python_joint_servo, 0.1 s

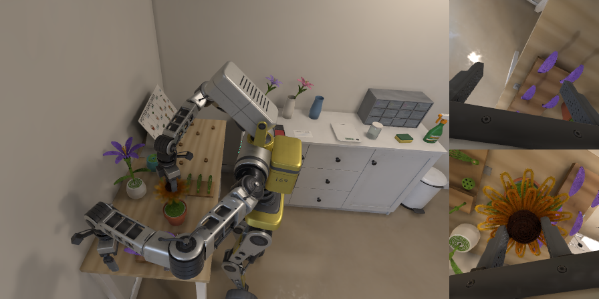R joints 122 -17 -110 73 -50 74 31, 358 156 251, 0 0 -100, -73 68 1, 47. L joints 120 70 -124 89 -80 85 -142, 440 440 202, 0 0 -100, 39 -92 0, 110. Torso joints 469. Base. Camera 25 753 1031, 15 -73 -66, -97 -23 4
right.servo_j([2.137, -0.301, -1.926, 1.272, -0.865, 1.293, 0.544])
right.gripper.move(0.047)
left.servo_j([2.096, 1.218, -2.163, 1.546, -1.397, 1.485, -2.477])
left.gripper.move(0.110)
torso.move(0.469)
base.move(0.000, 0.000, 0.000)

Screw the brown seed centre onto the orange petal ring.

right.servo_j([2.191, -0.321, -1.990, 1.279, -0.780, 1.241, 0.982])
right.gripper.move(0.046)
left.servo_j([2.095, 1.217, -2.163, 1.544, -1.396, 1.485, -2.478])
